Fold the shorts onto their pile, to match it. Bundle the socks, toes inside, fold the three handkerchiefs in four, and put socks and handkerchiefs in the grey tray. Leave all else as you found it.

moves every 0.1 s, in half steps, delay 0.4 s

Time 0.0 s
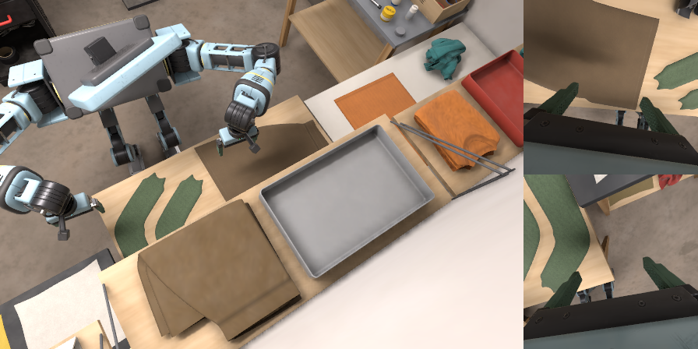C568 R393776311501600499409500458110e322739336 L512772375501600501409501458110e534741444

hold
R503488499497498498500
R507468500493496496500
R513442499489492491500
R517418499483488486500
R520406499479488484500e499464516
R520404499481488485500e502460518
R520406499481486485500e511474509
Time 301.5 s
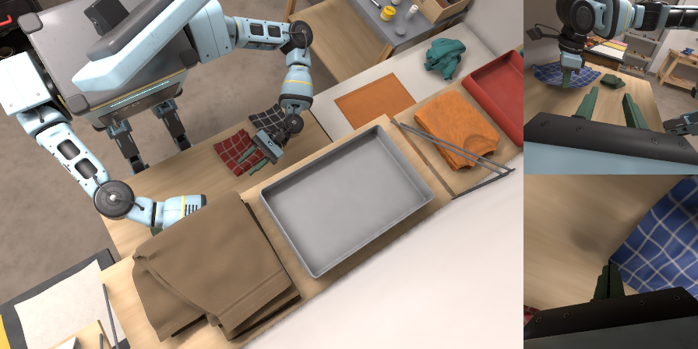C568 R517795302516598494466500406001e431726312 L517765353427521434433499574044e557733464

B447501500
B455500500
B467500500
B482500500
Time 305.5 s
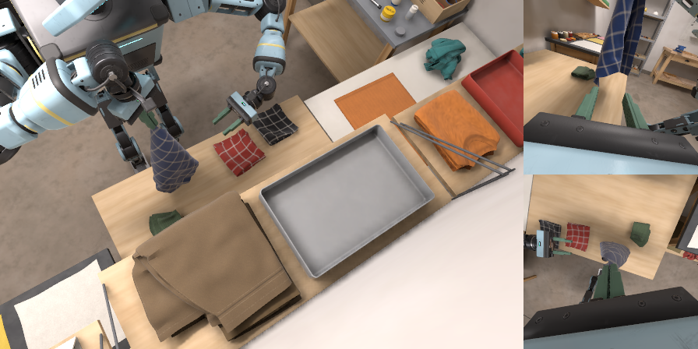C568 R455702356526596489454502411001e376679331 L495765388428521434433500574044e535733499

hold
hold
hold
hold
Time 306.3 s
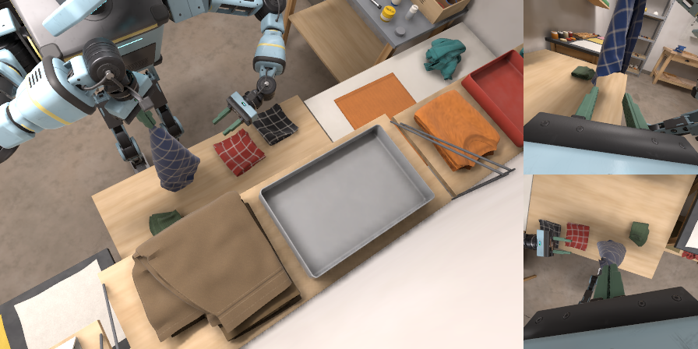C568 R454701356525596489454502411001e376679331 L495765388428521434433500574044e535733499

hold
hold
hold
hold
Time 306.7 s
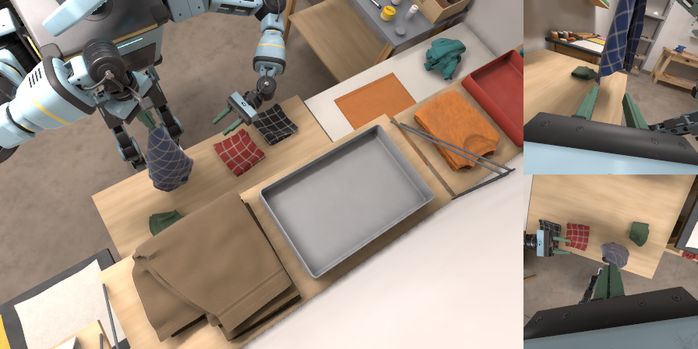C568 R454701356525596489454502411001e376679331 L495765388428521434433500574044e535733499

hold
hold
hold
hold
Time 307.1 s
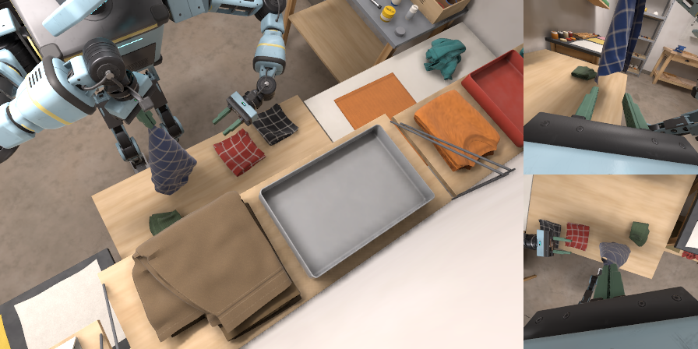C568 R454701356525596489454502411001e376679331 L495765388428521434433500574044e535733499

hold
hold
hold
hold
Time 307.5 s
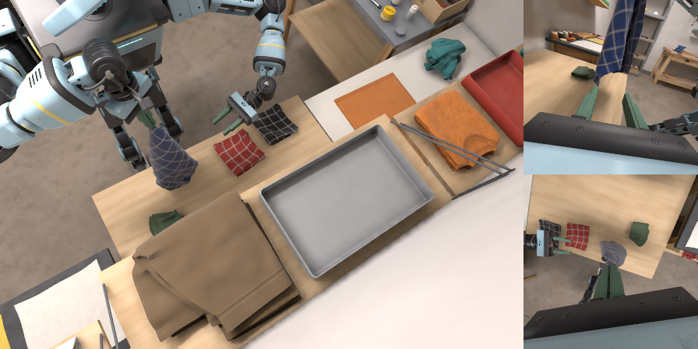C568 R454701356525596489454502411001e376679331 L495765388428521434433500574044e535733499

hold
hold
hold
hold
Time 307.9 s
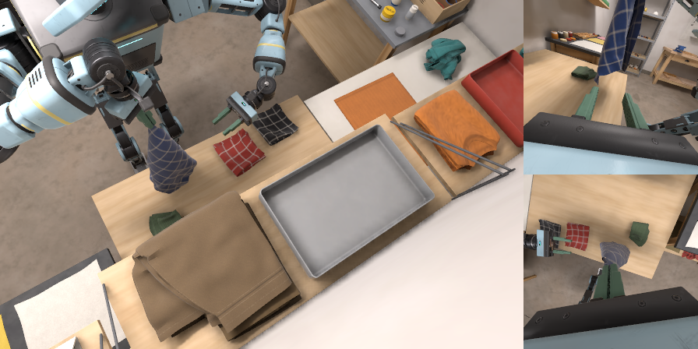C568 R454701356525596489454502411001e376679331 L495765388428521434433500574044e535733499

hold
hold
hold
hold
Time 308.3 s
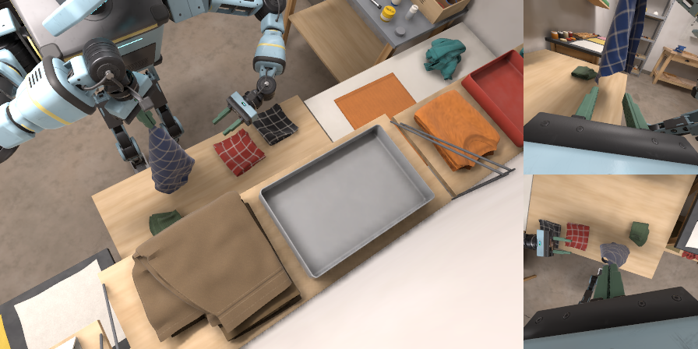C568 R454701356525596489454502411001e376679331 L495765388428521434433500574044e535733499

hold
hold
hold
hold
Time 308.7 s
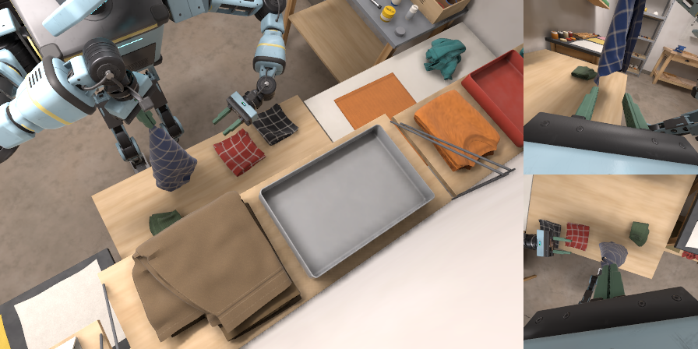C568 R454701356525596489454502411001e376679331 L495765388428521434433500574044e535733499

hold
hold
hold
hold
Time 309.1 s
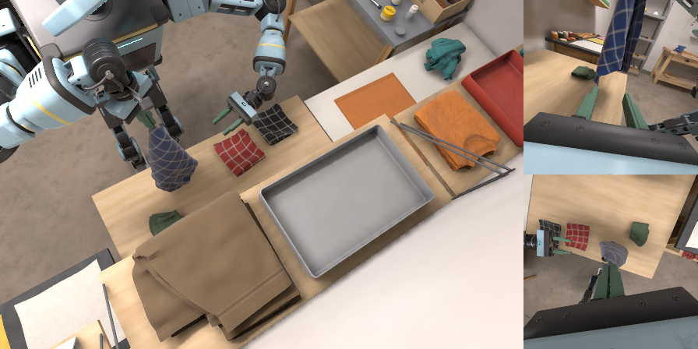C568 R454701356525596489454502411001e376679331 L495765388428521434433500574044e535733499

hold
hold
hold
hold
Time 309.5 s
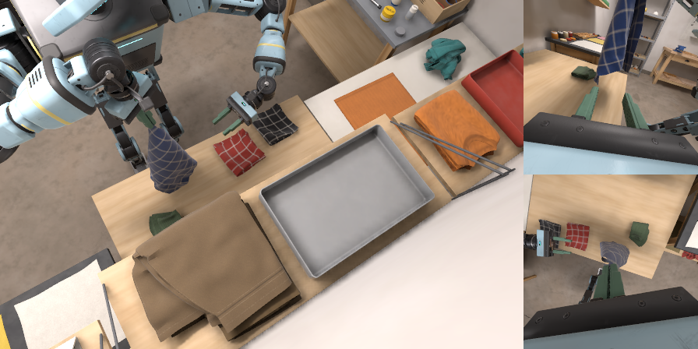C568 R454701356525596489454502411001e376679331 L495765388428521434433500574044e535733499

hold
hold
hold
hold
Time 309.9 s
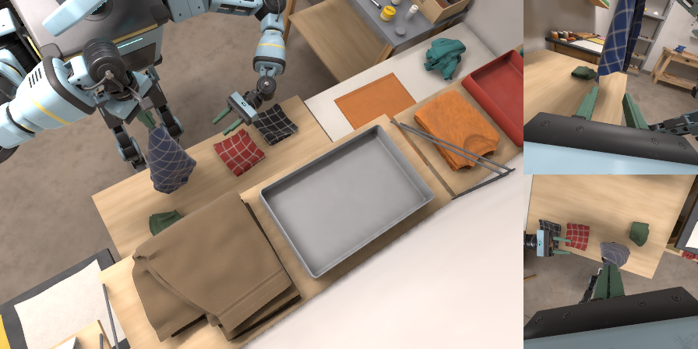C568 R454701356525596489454502411001e376679331 L495765388428521434433500574044e535733499

hold
hold
hold
hold
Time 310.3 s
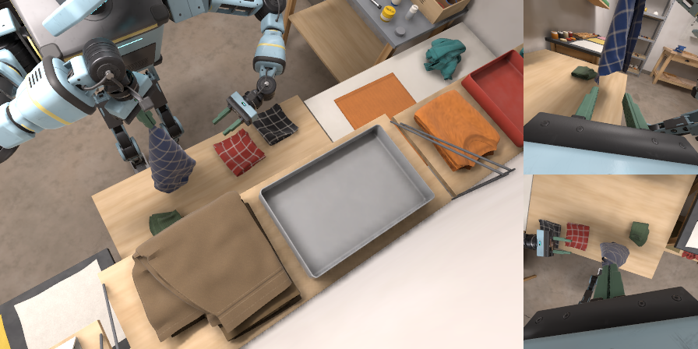C568 R454701356525596489454502411001e376679331 L495765388428521434433500574044e535733499

hold
hold
hold
hold
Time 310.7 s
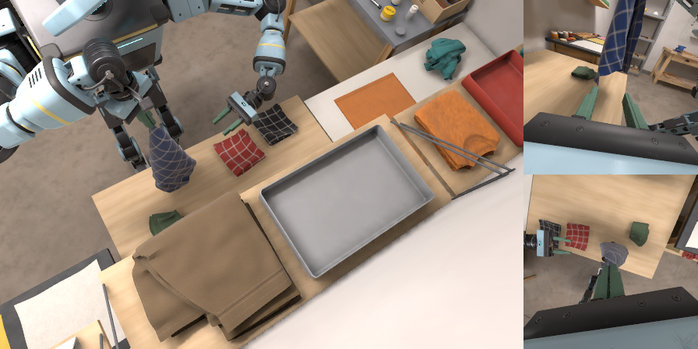C568 R454701356525596489454502411001e376679331 L495765388428521434433500574044e535733499

hold
hold
hold
hold
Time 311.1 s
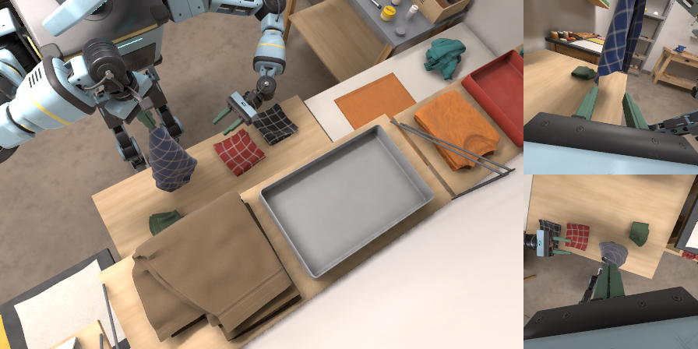C568 R454701356525596489454502411001e376679331 L495765388428521434433500574044e535733499

hold
hold
hold
hold
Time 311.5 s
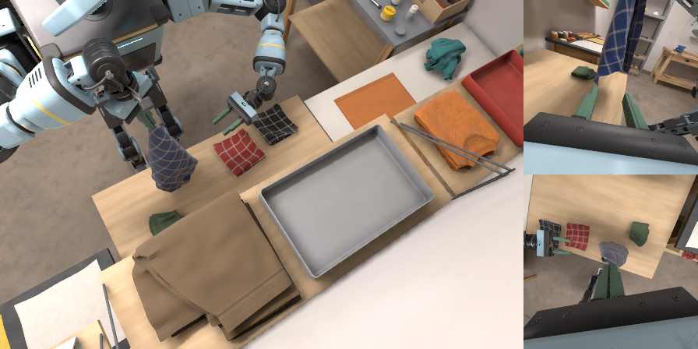C568 R454701356525596489454502411001e376679331 L495765388428521434433500574044e535733499

L483502496499498502500
L462504492498496503496
L441506488498496503500
L429506485496494502497
L423506483495492504500
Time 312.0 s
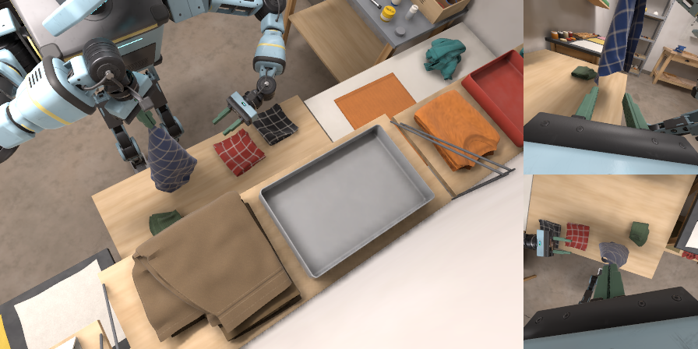C568 R454701356525596489454502411001e376679331 L495765388428521434433500574044e535733499

L421508482496492507497
L423508483495494504500
L424508484495494504500
L439506487497494505500
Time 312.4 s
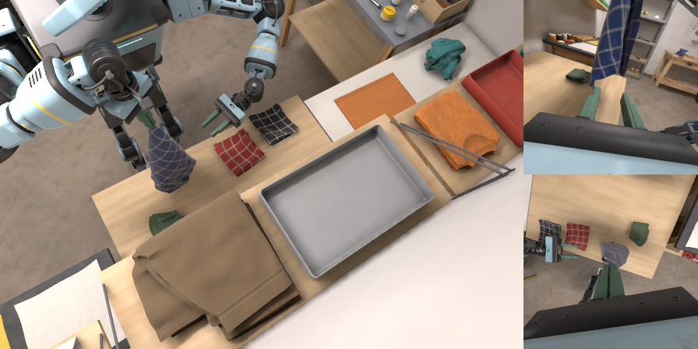C568 R454701356525596489454502411001e376679331 L483766386429517431430500572037e534737497

L456504490498496503500
L476502496
L494500498500500500497
L500500500500500500497
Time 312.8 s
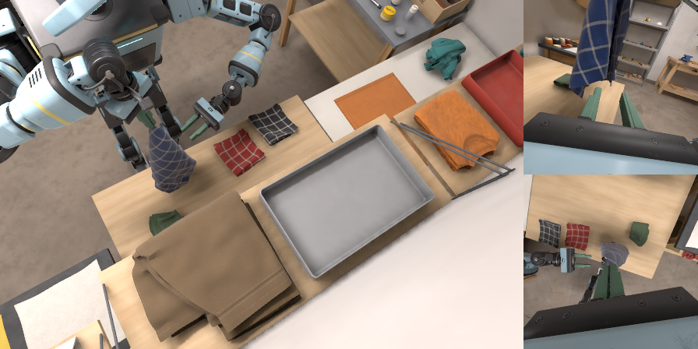C568 R454701356525596489454502411001e376679331 L466768382433512427427500568034e532746492

hold
hold
hold
hold
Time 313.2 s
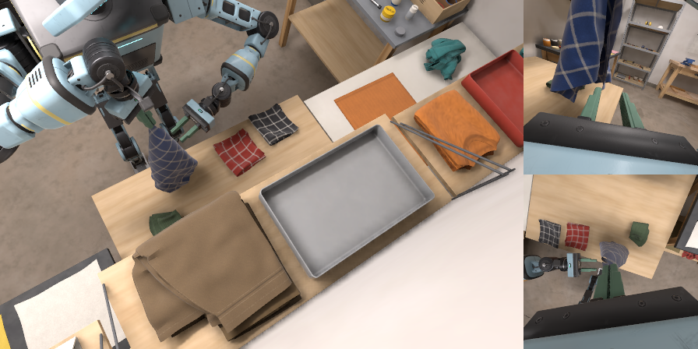C568 R454701356525596489454502411001e376679331 L460768380434510426425500567032e531749489

hold
L503500499
hold
hold
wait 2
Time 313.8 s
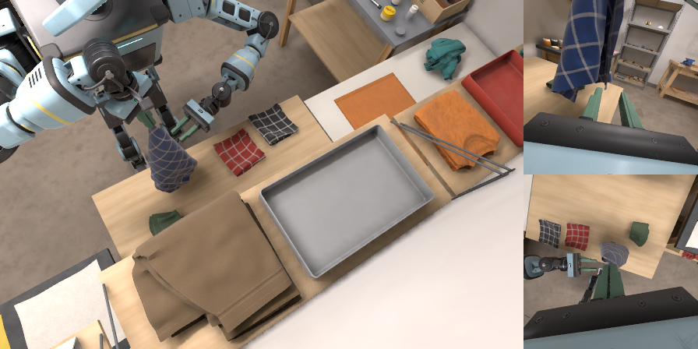C568 R454701356525596489454502411001e376679331 L460768380434510426425500567031e531749489

hold
hold
hold
L497498486500512500500
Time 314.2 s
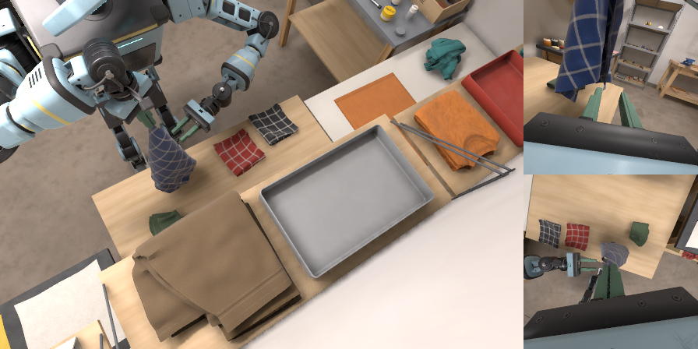C568 R454701356525596489454502411001e376679331 L460768380434510426425500567031e531749489

L494496472500522500500
L485498469500516500500
L473504473
L470504476
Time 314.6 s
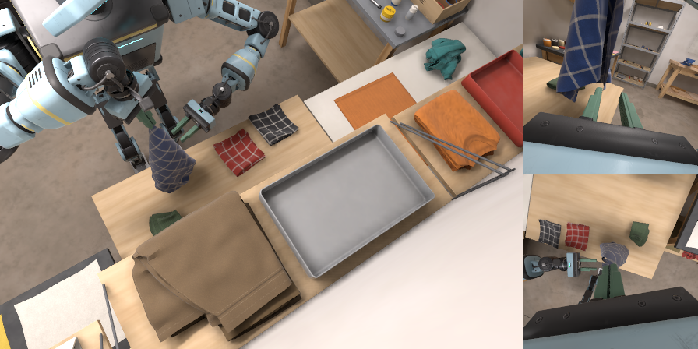C568 R454701356525596489454502411001e376679331 L460768380433510427426500568031e531749489

L475502479500498500491
L485502486
L495502492500500500487
L502500497
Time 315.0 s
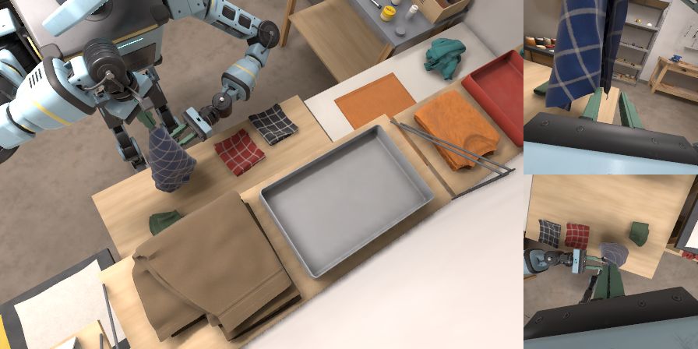C568 R454701356525596489454502411001e376679331 L456768373426510433433500574031e532750479

L502500497500500500491
L502500497
hold
L501500498
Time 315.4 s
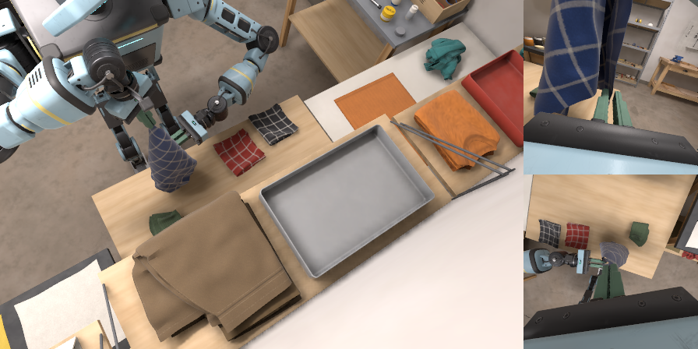C568 R454701356525596489454502411001e376679331 L453769371426510433433500574009e531751474

hold
hold
hold
hold
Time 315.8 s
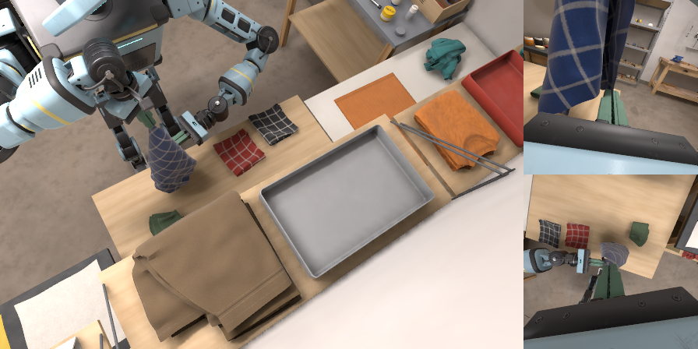C568 R454701356525596489454502411001e376679331 L454769370426510433433500574001e531751474

R496500499504508498500 L505496503502500497500
R489500498507516497500 L510492507505502496500
R483500496509524497500 L518486509506502494500
R482500495512530496500 L520482510508502491500
R480500494512532496500 L521480511509504489500
R478502493512532496500 L522480510508504491500
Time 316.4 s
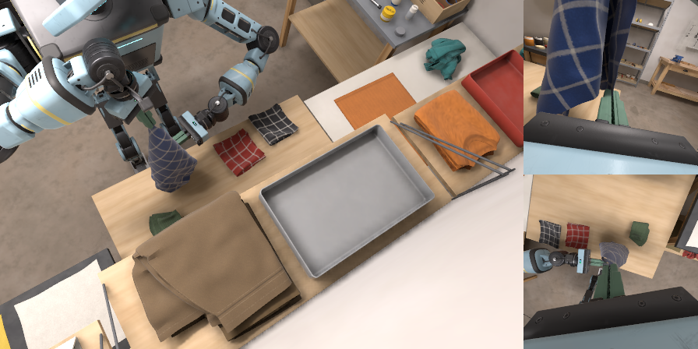C568 R454701356526596490452503412001e376679331 L454768370427511433433500574001e532750473

R479502496513532494500 L521478511508502491500
R479502496513532494500 L521478511507502490500
R479502496512532496500 L518476512507504490500
R482502495512532496500e472500496 L518476512508504491500
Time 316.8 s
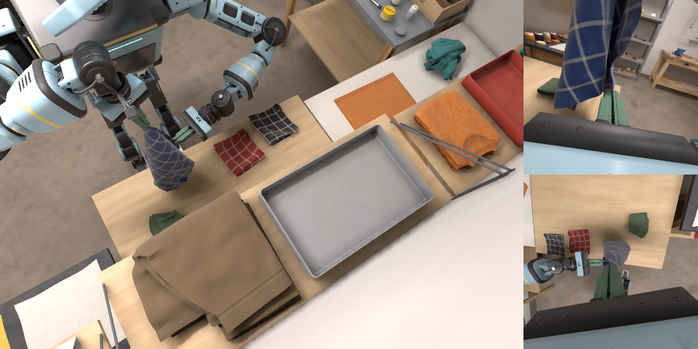C568 R450701355527596492435512425001e371680330 L458765372426519435434500575001e537739473

R482504495512532496500e471498497 L520476510508504491500
R479504496512532496500 L520476510509504489500
R479504496514530497500 L518474512509502489500
R479502496516530498500 L518472512509502487500
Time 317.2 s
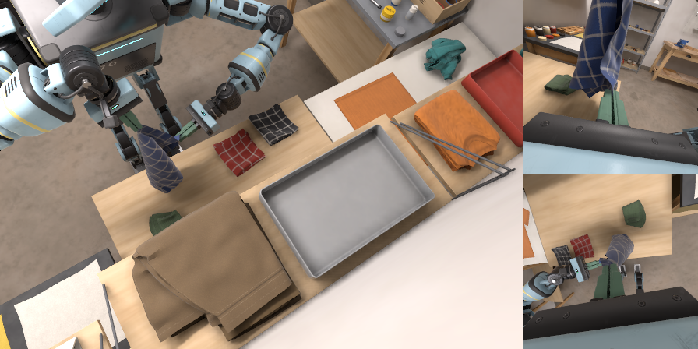C568 R445702354529596495419521445001e365681328 L463760375427528438435500576001e541727474

R479506496517532499500 L518472512509504487500
R479508496517532499500 L518470512510504488500
R479510496516530501500 L517470514510504488500
R479512496516530501500 L516468513509504487500
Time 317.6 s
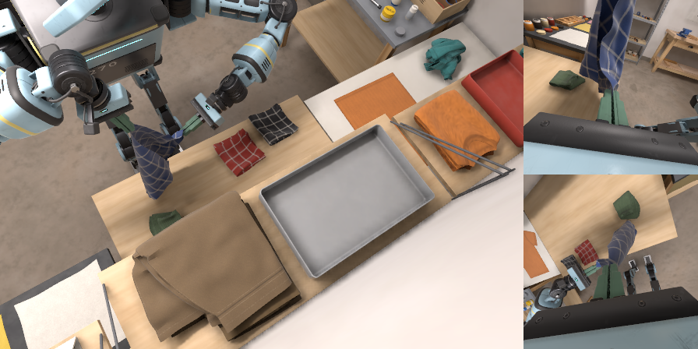C568 R441703353531595497409528468001e359681327 L467754377428537442437500578001e543717476

R481512497517530499500 L516468513509504487500
R481512497516530498500 L516470513510504488500
R481512500514532500500 L514470512510504488500
R481514500516532501500 L511470509510504488500
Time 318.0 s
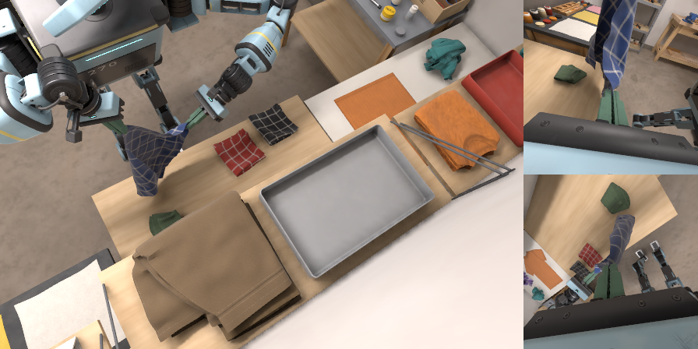C568 R437704352531595501405531492001e353683326 L471748380430547446439500579001e543708478

R484514499516530501500 L508472510510504485500
R484516499515530503500 L508472510510504485500
R483518501516532505500e477504502 L508474510510504485500
R484520502516532505500e479502503 L507474507511502483500
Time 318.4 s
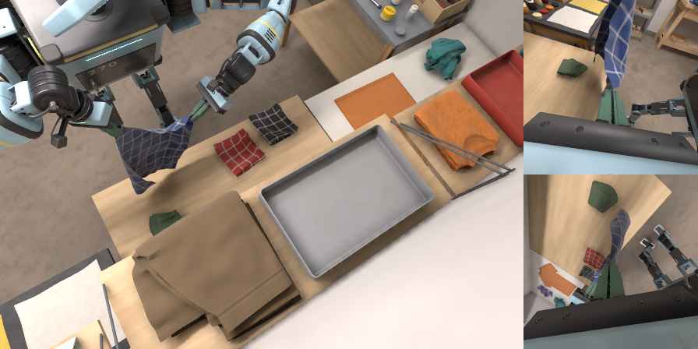C568 R432707351532595506407530521001e347686326 L475740383435559452441500581001e543702479

R484522502516530505500 L506474509511502483500
R483524503514530507500 L506476509511504483500
R485526505516530508500 L506476509511504483500
R487526506514530507500 L505476508511502483500
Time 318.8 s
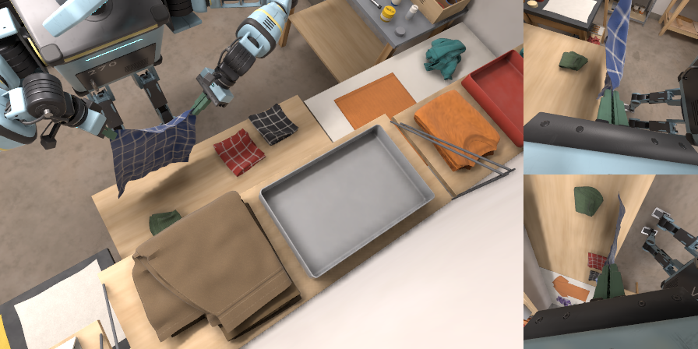C568 R428711351532594510415524546001e342688326 L477734385441569459443500582001e542696478

R487528506514530507500 L505478508511502483500
R487528506516530505500 L503478509510504485500
R490524505514524504500 L503482507508504488500
R493516503509518504500 L501488503507502490500
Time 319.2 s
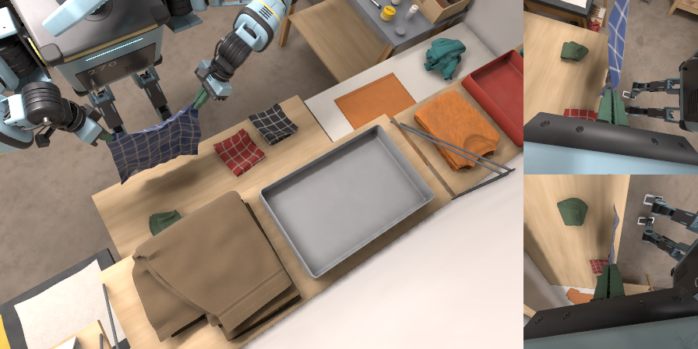C568 R425716352530594514427513567001e338690326 L478728387450580466445500583001e541690474

R498508503 L501494503
hold
R500500500
hold
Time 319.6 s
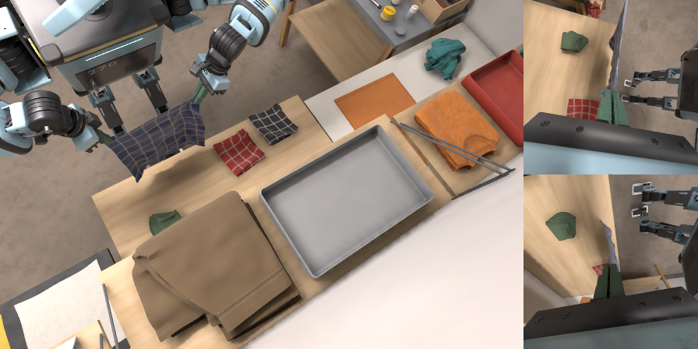C568 R422722353529594518443502582001e334693326 L479724389458587473446500584001e540684471

hold
hold
hold
R499500497
